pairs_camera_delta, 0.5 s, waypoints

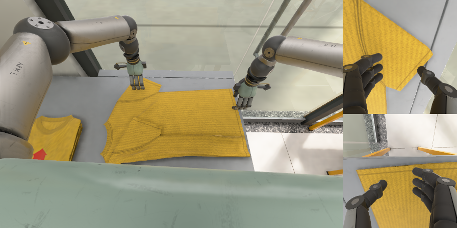R 330 -67 769, -1 46 89, 4 89 -46, 51, tips 0 -35 145, 23 33 147, 0 33 147, -23 33 147. L -174 -179 834, -1 46 89, -4 -89 46, 70, tips 0 45 145, 23 -43 146, 0 -42 147, -23 -43 146. Base. Head 3 62. Camera 711, 0 -47 -89

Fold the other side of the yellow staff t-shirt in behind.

R: position x=-6 y=-22 z=+13 rotation rx=-0.6 ry=+0.0 rz=+0.0 grip=-7 thumb thumb_x=+0 thumb_y=+5 thumb_z=-1 index index_x=+0 index_y=-3 index_z=+0 middle middle_x=+0 middle_y=-3 middle_z=+0 ring ring_x=+0 ring_y=-3 ring_z=+0 | L: position x=-3 y=-7 z=+6 rotation rx=-0.3 ry=+0.0 rz=+0.0 grip=-14 thumb thumb_x=+0 thumb_y=-8 thumb_z=+0 index index_x=+0 index_y=+6 index_z=+0 middle middle_x=+0 middle_y=+6 middle_z=+0 ring ring_x=+0 ring_y=+6 ring_z=+0 | base forward=+0 left=+0 turn_left=+0.0
